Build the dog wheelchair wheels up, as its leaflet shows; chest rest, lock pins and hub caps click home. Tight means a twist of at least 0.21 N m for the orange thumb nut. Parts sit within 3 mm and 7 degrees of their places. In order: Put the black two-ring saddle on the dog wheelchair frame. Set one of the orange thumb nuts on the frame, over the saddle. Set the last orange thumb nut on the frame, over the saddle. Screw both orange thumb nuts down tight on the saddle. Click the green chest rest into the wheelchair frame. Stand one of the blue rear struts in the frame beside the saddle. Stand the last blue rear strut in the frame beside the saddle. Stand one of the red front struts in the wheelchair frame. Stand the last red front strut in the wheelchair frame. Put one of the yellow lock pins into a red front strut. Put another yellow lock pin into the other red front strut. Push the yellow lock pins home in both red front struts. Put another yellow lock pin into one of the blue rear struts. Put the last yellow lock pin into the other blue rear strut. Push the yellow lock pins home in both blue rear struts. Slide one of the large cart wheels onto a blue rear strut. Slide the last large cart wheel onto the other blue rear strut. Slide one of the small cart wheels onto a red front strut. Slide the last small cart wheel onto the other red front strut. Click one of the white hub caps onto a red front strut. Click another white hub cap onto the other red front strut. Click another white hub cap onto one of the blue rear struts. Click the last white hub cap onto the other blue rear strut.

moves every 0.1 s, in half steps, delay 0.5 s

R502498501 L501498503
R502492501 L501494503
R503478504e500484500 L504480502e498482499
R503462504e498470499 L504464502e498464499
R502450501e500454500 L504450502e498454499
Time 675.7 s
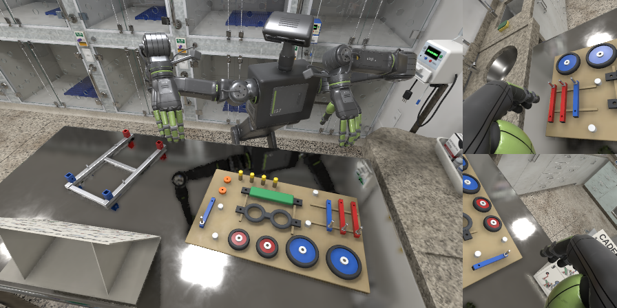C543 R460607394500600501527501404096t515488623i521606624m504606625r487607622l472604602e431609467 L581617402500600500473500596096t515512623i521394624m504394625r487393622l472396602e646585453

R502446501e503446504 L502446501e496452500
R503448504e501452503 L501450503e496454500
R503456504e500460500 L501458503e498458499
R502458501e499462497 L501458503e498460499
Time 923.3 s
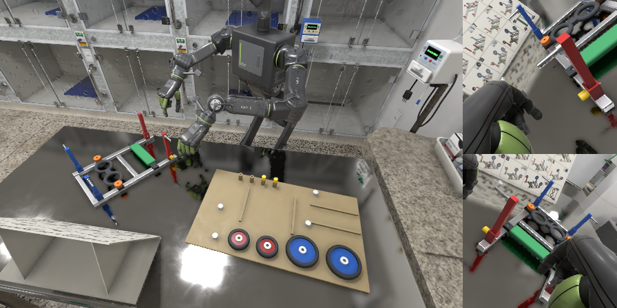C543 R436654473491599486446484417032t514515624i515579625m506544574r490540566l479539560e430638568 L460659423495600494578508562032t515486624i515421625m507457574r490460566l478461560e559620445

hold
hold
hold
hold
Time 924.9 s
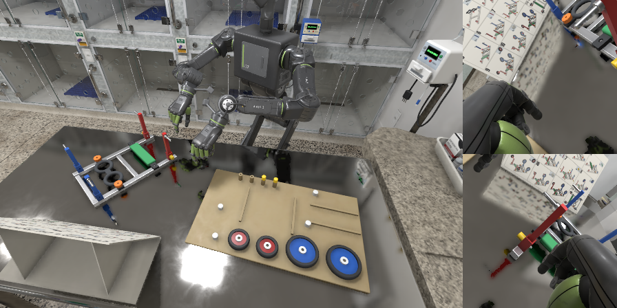C543 R460659448492599486458484410032t514515624i515579625m506544574r490540566l479539560e442640542 L490658402499600491570507571032t515486624i515421625m507457574r490460566l478461560e585619437

B501527532
B501513517
hold
hold
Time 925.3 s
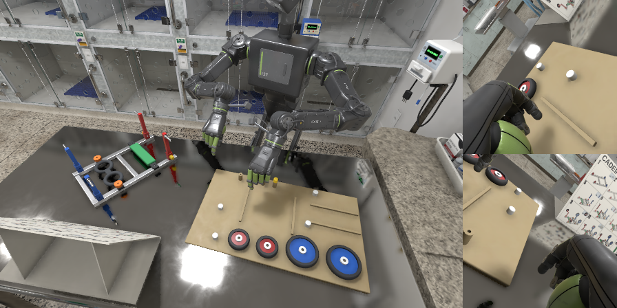C543 R496659421493599485474484405032t514515624i515579625m506544574r490540566l479539560e464640508 L534658381500600491557507582032t515486624i515421625m507457574r490460566l478461560e624619431

hold
hold
hold
hold
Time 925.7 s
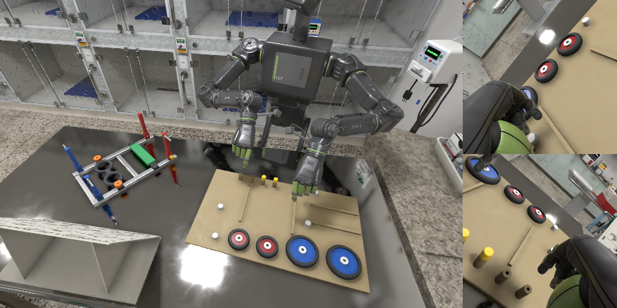C543 R515659411494599484482484403032t514515624i515579625m506544574r490540566l479539560e473640498 L556658374501600491550507586032t515486624i515421625m507457574r490460566l478461560e637619431

hold
hold
R498498504 L496496503
R507494499503496508500 L496490498
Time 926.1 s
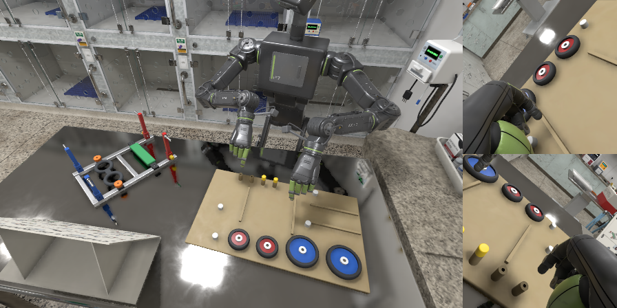C543 R513659411495599484482484403032t514515624i515579625m506544574r490540566l479539560e473640498 L554658374501600491550507586032t515486624i515421625m507457574r490460566l478461560e637619431

R518490491503492520500 L496480494
R531484482506488532500 L495468484
R541484476509484545500 L490460475
R550488472509480552500 L486456470
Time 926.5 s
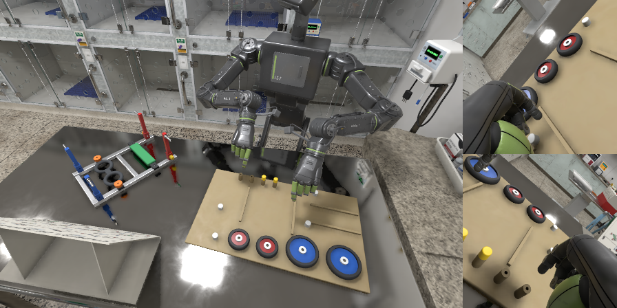C543 R514659411495599484482484403032t514515624i515579625m506544574r490540566l479539560e473640498 L555658374501600491550507586032t515486624i515421625m507457574r490460566l478461560e637619431

R553494471510478555500 L484454469
R550500472509478552500 L482454469
R544506475509480547500e566466464 L483460471
R531510484506486537500e546468476 L488470480
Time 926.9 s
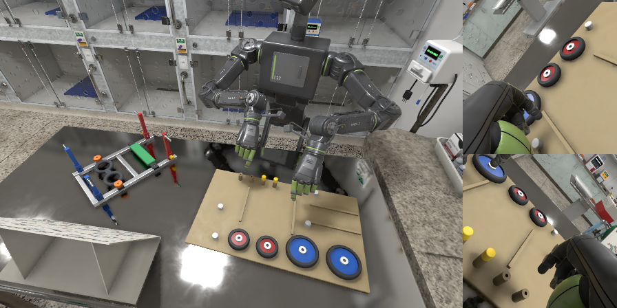C543 R519656407473595488495486401032t514515624i515579625m506544574r490540566l479539560e480633489 L553652370501600491550507586032t515486624i515421625m507457574r490460566l478461560e633616430

R517508493503490524500e528472485 L493478487
R507504499e513484493 L496486495
R502498501499498502500
R498498504 L498498504
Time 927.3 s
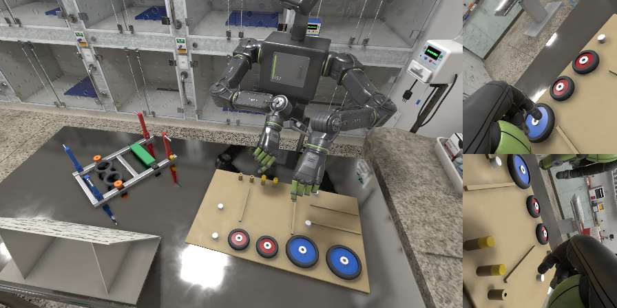C543 R528656401443581488513494401032t514515624i515579625m506544574r490540566l479539560e495625479 L550644363501600491550507586032t515486624i515421625m507457574r490460566l478461560e625611429

R498498504500500500500
R498502504t500504500i500495500
R503514504
R504528505t500504500i500495500
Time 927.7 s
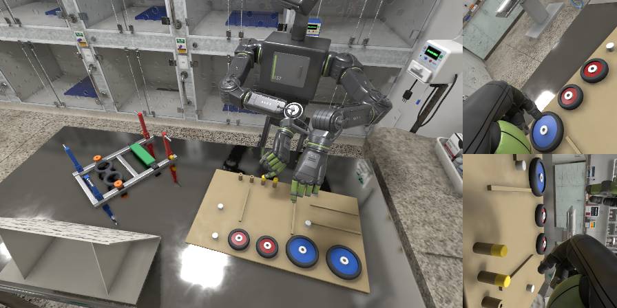C543 R531657399432572486520500402032t514515624i515579625m506544574r490540566l479539560e499621477 L549640360501600491550507586032t515486624i515421625m507457574r490460566l478461560e622610429

R506538505t500504500i500495500
R504540505500500500500i500495500
R503532504t500503500i500495500
R501520503t500504500i500495500
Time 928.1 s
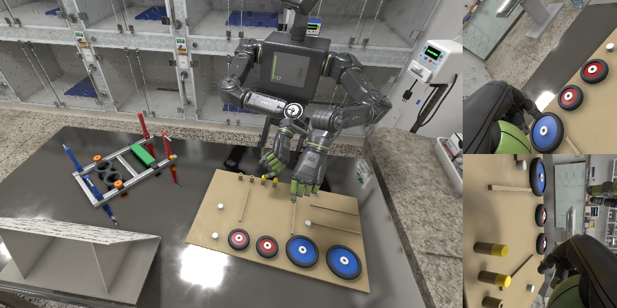C543 R531659399432572486519500402027t514518624i515575625m506543574r490540566l479539560e499622477 L549641360501600491550507586032t515486624i515421625m507457574r490460566l478461560e622610429

R498510504i500495500
R498502504t500504500i500495500
Rt500504500i500495500
Rt500504500i500495500
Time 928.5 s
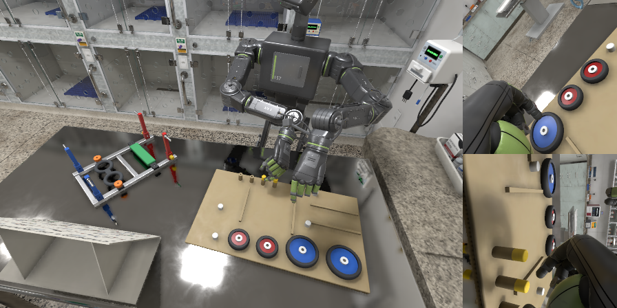C543 R532667399432572487519500402021t515521624i515570625m506543574r490540566l479539560e501626478 L549641360501600491550507586032t515486624i515421625m507457574r490460566l478461560e622610429

Rt500504500i500495500
Rt500504500i501494500
Rt500504500i500496500
Rt500504500i500500499
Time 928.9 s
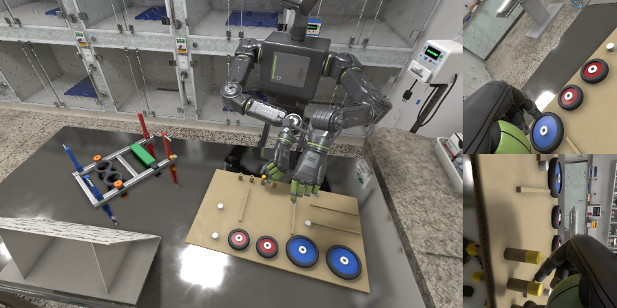C543 R532669399432572486519500402013t515526624i515564626m506543574r490540566l479539560e501627478 L549641360501600491550507586032t515486624i515421625m507457574r490460566l478461560e622610429

Rt500504500i500500499
Rt500503499i501492498
Rt501510497i502484496m500500497r500501498l500500498
Rt502517494i504478492r500500497
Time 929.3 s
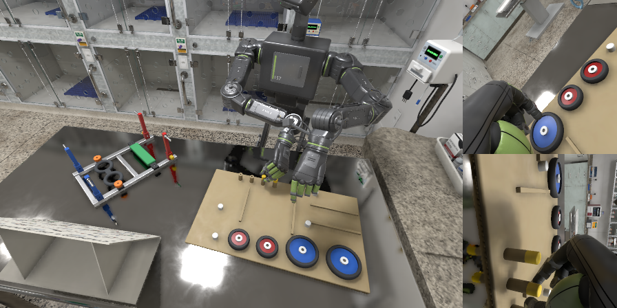C543 R533669399432572486519500402006t515530624i516560626m506543574r490540566l479539560e501627478 L549641360501600491550507586032t515486624i515421625m507457574r490460566l478461560e622610429

Rt502518494i504478491m500500497r500500497l501500497
R500490504m500500497r500500497
R500480504m500500497r500500497l501501498
R497464505501500498500m500500497r500500497l501500498
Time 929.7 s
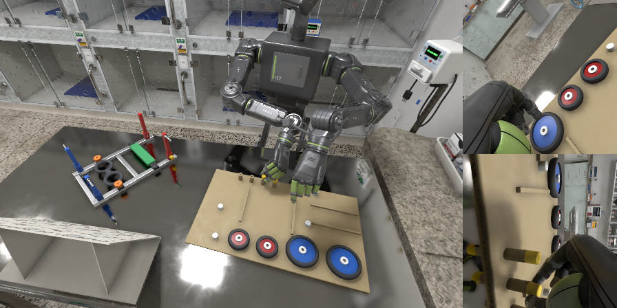C543 R532669399432572486519500402004t515532624i516559626m506544573r490540565l479539559e501627478 L549641360501600491550507586032t515486624i515421625m507457574r490460566l478461560e622610429

R491452504500502496500m500500497r500500497l500500498
R471446503498506486500
R445450503498508474500t501518493m500500497r500501497l500500498e443478516
R410464501495512462500
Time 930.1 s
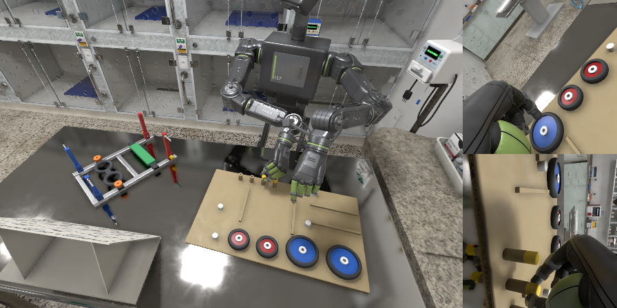C543 R532667399432572486519500402003t516533624i518558626m507544569r490540561l479540556e501626478 L549641360501600491550507586032t515486624i515421625m507457574r490460566l478461560e622610429

R383482501496514451500t504518493m500501497l500501498 L497498505
R371502502496516446500 L494498520496504494500
R369514501493516447500t505518494r499501499 L492500538489508486500
R376520502492516449500 L484504566482512473500
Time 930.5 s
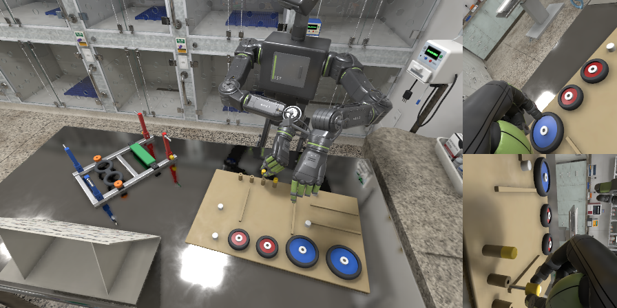C543 R527657399439579488516497401003t514533624i519557626m507544566r490540558l479540554e493622479 L549640360501600491550507586032t515486624i515421625m507457574r490460566l478461560e622610429

R385522505493514452500t505518494r500502499l500501499e447522556 L479514590476516463500e500492500
R413518503496510464500 L477528603472520459500
R443510502496508478500 L479540604471520456500
R475506501498504490500 L479552595473520457500
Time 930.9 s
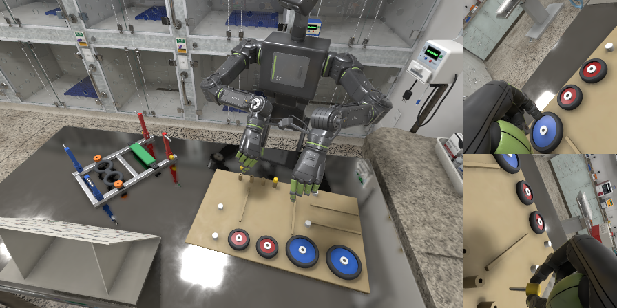C543 R504657399468594490503491400003t514533623i519557626m507545563r490541557l478541552e473627492 L548641363504599489552507585032t515486624i515421625m507457574r490460566l478461560e624610429

R495500502499502497500 L482556580475518460500
L489548557481514470500
Rt505518494 L495534536488510480500
L498518517
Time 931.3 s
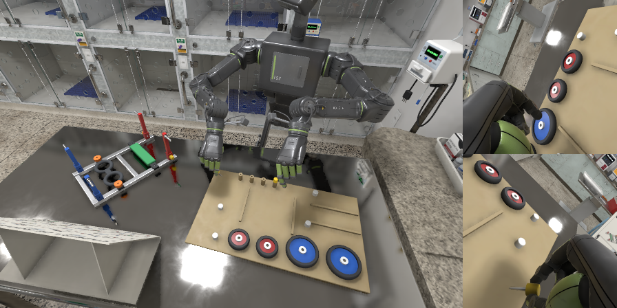C543 R482662399499599488490488401003t515533624i519557626m507545563r490543556l478542551e465631502 L544646384531588465566507575031t515486624i515421625m507457574r490460566l478461560e622609429

hold
hold
L504498502500500500500
hold
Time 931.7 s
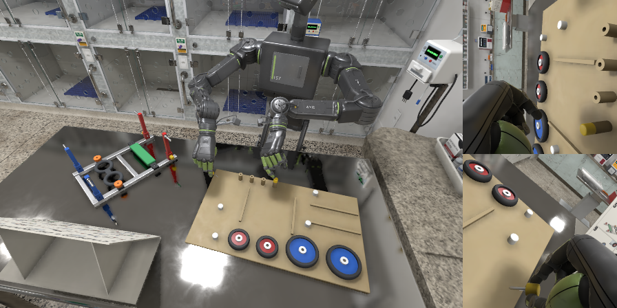C543 R481662399501599487489488401003t515533624i519557626m507545563r490543556l478542551e464631502 L542656396545573448575501566031t515486624i515421625m507457574r490460566l478461560e615613429

hold
R504498500
R506498501 L503498499
Rt505519493
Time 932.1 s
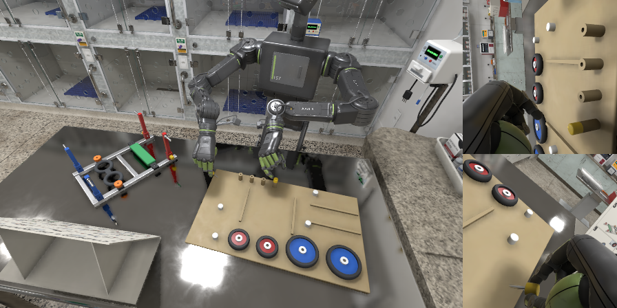C543 R481663399500599487489488401003t517533624i519557626m507545563r490543556l478542551e464631502 L541657397545572447575501566031t515486624i515421625m507457574r490460566l478461560e614613429

hold
hold
L501514503501500498500t500495500i500505500e493500501
L499530502
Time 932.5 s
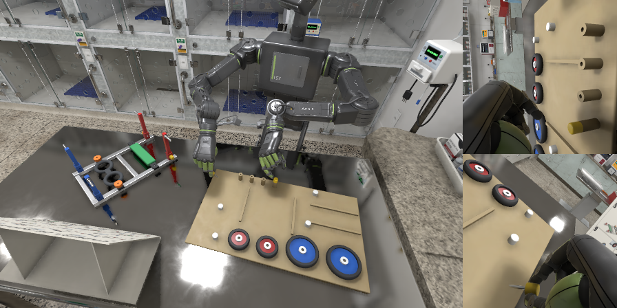C543 R482663399500599487489487401003t517533624i519557626m507545563r490543556l478542551e465631502 L542657396545572448575501566031t515486624i515421625m507457574r490460566l478461560e614613429

Rt501518494 L499538502t500495500i500505500
L501542503t500496500i500505500
L502534501498500499500t500497500i500505500
L502520501t500497500i500505500
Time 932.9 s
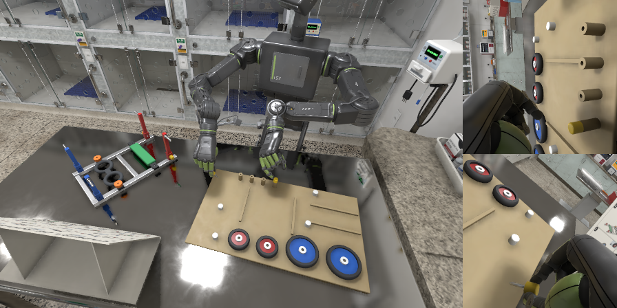C543 R482662399500599487489488401003t519533624i519557626m507545563r490543556l478542551e465631502 L542660396546572448575500566028t515483624i515424625m507457574r490460566l478461560e614613429

L501508503500500500500t500496500i500505500
Lt500496500i500505500
Lt500496500i500505500
Lt500496500i500505500
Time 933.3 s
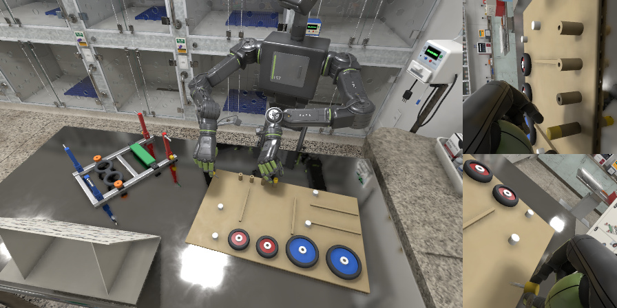C543 R482663399500599487489488401003t519533624i519557626m507545563r490543556l478542551e465631502 L541667396546572448575500566021t515479624i515429625m507457574r490460566l478461560e613617430

Lt500496500i501505500
Lt500496500i501505500
Lt500496500i501505500
Lt500496500i500505500
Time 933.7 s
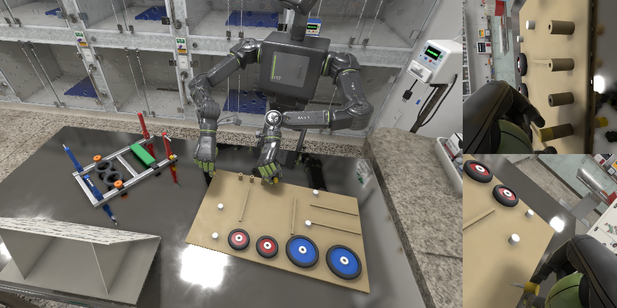C543 R482663399500599487489488401003t519533624i519557626m507545563r490543556l478542551e465631502 L541669396546572448575500566013t515475624i515435625m507457574r490460566l478461560e613618430

Lt500496500i500501500
Lt500497499i501505498
Lt501490497i502512496m500500498r500500498l501500498
Lt501483494i503519492m500500497r500500497
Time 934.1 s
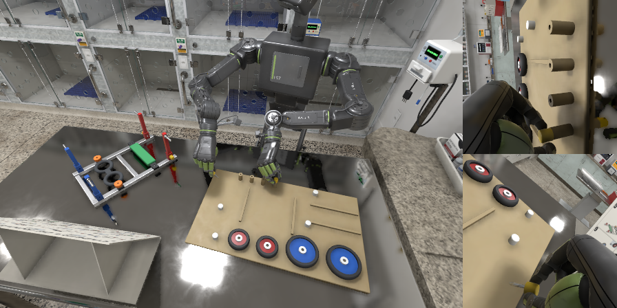C543 R482663399500599487489488401003t519533624i519557626m507545563r490543556l478542551e465631502 L541669396546572448575500566006t515470624i516441626m507457574r490460566l478461560e613618430

Lt501481493i503521491m500500497r500500497l501500497
R498490504499500497500 L502490501m500500497r500500497
R494482504501500494500 L502482501m500500497r500500497l501500498
R487470507500502491500 L503470504m500500497r500500497l500500498
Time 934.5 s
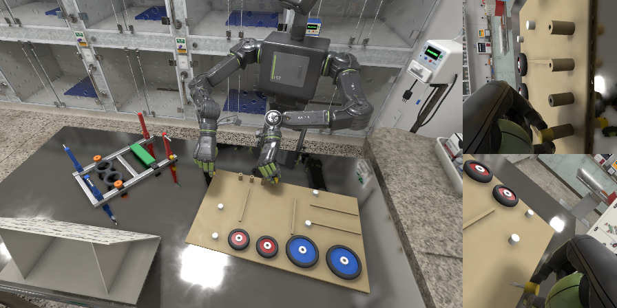C543 R482663399500599487489488401003t519533624i519557626m507545563r490543556l478542551e465631502 L541669396546572448575500566003t515468624i516442626m507457573r490460565l479461559e613618430

R481462511498504486500 L504460502501500503500m500500497r500500497l500500498
R476458512497504483500 L509458496506498510500
R473458513497504483500 L518462487515494519500m500500497r500499498l500499498
R473458513500506482500 L530476477523492530500e555494497
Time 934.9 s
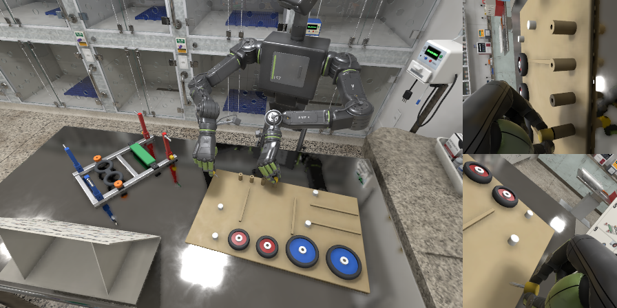C543 R481660399504599488488488401003t519533624i519557626m507545563r490543556l478542551e464631502 L541666396546572448575500566002t515467624i516443625m507457569r490460561l479461556e613617430

R474458511500506482500 L538490470527490539500m500500497r500499498l500499498e576506501
R474458511497504483500 L544500466531488545500e582516506
R473458513497504483500 L545506465533488546500
R473460513499504484500 L542510465532488543500t502482494m500499499r499498499l500499499
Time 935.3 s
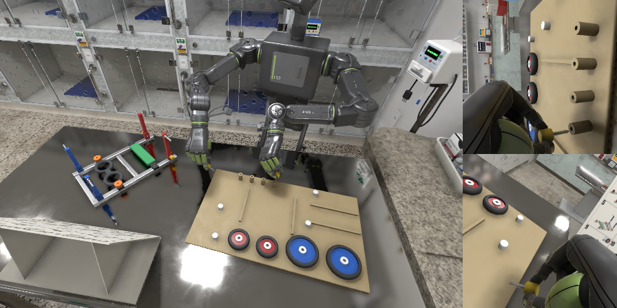C543 R475652401516598486483488402003t519533624i519557626m507545563r490543556l478542551e461628505 L543659394539580455573502568002t515467624i516443625m507456566r490460558l479460553e618614429

R475464514499504484500 L538512470527490539500
R481472511499504488500t500519494 L530508477520492531500
R487482507499502493500 L521504486514494521500
R495490504
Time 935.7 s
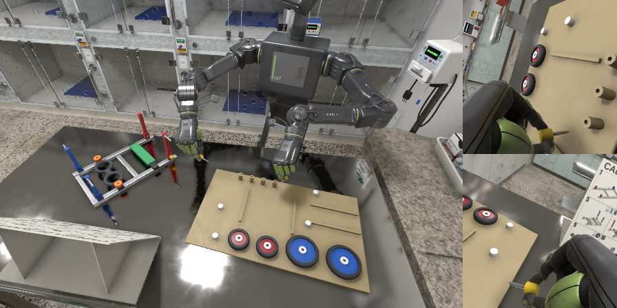C543 R470644403527595484479490403003t519533624i519557626m507545563r490543556l478542551e459626507 L550660388517596476566507575002t515467624i516443625m507456564r491459557l478459552e635617430

R498496504 L502500501501500503500
hold
hold
hold
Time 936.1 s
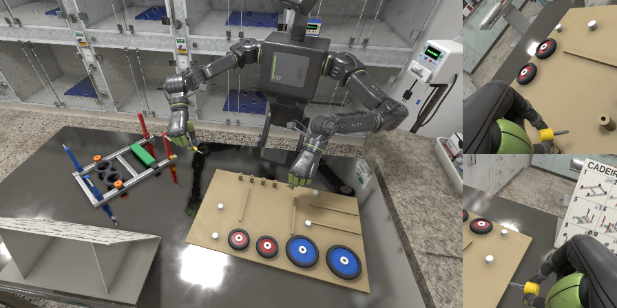C543 R466638405535592483475492403003t517533624i519557626m507545563r490543556l478542551e458624508 L556662383494600494559509580003t515467624i516443625m507455563r490457556l478458551e646621433

Rt503519493
hold
hold
hold
B502499499
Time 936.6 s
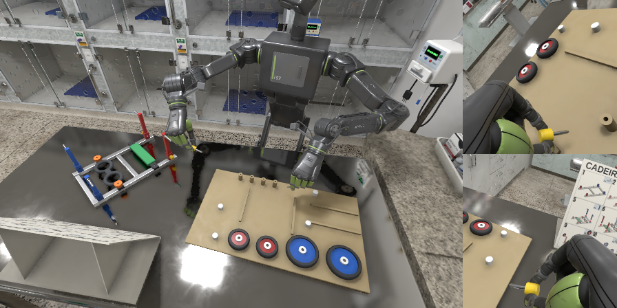C543 R466638405535592483475492403003t517533624i519557626m507545563r490543556l478542551e458624508 L556662383494600494559509580003t515467624i516443625m507455563r490457556l478458551e646621433

B507494495
B515487489
L493500501 B523480483
B529475477
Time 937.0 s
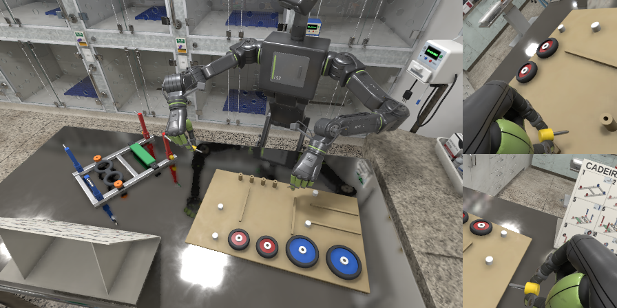C543 R466638405535592483475492403003t517533624i519557626m507545563r490543556l478542551e458624508 L556662383494600494559509580003t515467624i516443625m507455563r490457556l478458551e646621433

B535469472
Lt503481494 B541464469
B545460466
B547458463
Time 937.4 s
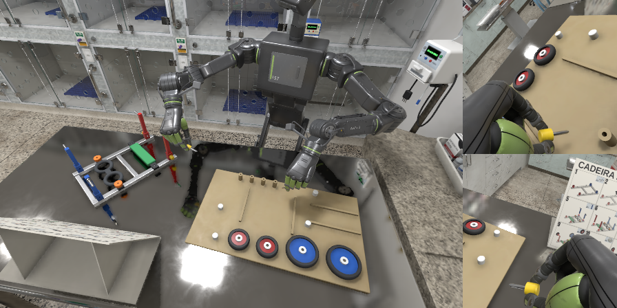C543 R452638405534592482472491404003t517533624i519557626m507545563r490543556l478542551e450624508 L541662380493600494562509578003t515467624i516443625m507455563r490457556l478458551e635621428

B549456462
B550455462
Rt504518493 B549456462
B547458463
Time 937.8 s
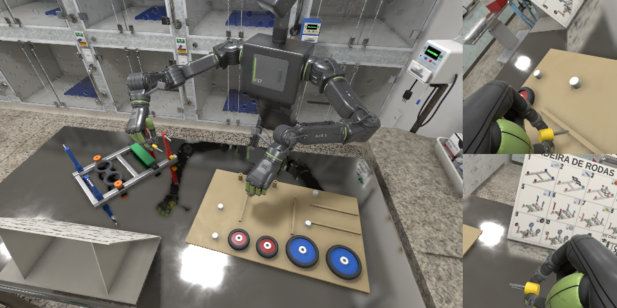C543 R417638408532592478462492408003t517533624i519557626m507545563r490543556l478542551e426624511 L502663374493600495570509571003t515467624i516443625m507455563r490457556l478458551e603621413

B544460465
B541464469
B536469473
B529474477
